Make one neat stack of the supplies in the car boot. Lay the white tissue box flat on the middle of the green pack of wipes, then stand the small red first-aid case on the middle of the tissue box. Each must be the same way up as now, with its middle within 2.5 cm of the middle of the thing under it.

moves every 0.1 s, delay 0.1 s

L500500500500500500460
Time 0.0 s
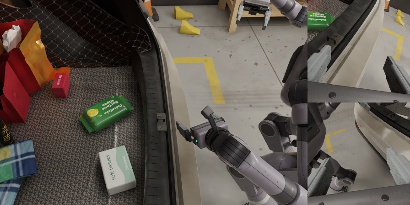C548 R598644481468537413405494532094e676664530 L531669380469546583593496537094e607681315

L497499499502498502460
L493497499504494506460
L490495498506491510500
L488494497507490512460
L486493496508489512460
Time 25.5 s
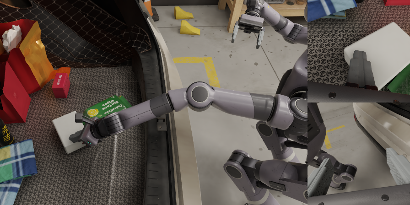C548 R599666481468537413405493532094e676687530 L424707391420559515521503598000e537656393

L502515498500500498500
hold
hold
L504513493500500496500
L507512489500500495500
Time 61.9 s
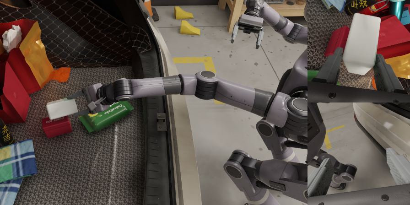C548 R598667481468537413405494532094e676686530 L428683408413548511469430565056e547663415

L517500480499497499500
L517500481499497499500
L517500481499497499500e508499510
L518501482499497499500
L519501482499497499500
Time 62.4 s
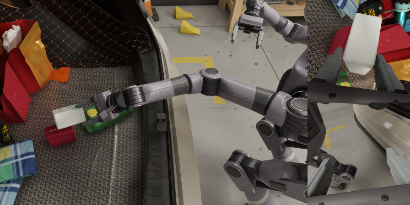C548 R598667481468537413405494532094e676686530 L437683398413548507467430563056e552664421

L519501482499497498500
L518501482498497498500
L518500482498497499500
L518500483498498499500
L518500484498498499500
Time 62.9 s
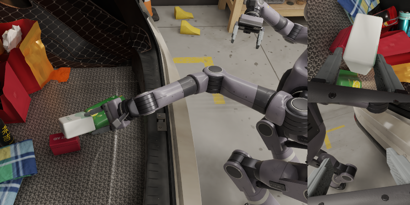C548 R598667481468537413405494532094e676686530 L446683389413549504464431563057e555666425

L517502486498498499500
L514502489498498499500
L508501493
hold
hold
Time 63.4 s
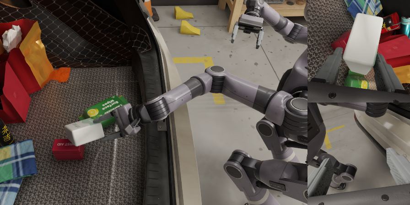C548 R598667481468537413405494532094e676686530 L454682381412548500463432564057e558668427

L497492501496502495500
L493483502492504492500
L491476503490506491500
L492473505490508491500
L495473505490508491500
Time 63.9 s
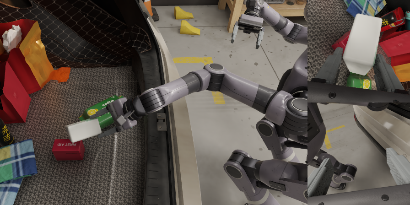C548 R598667481468537413405494532094e676686530 L453678382417555499460441570056e554662424

L498474505490508491500
L501479505489508491500
L504484504489508491500
L509488502489508491500
L513491501489508491500
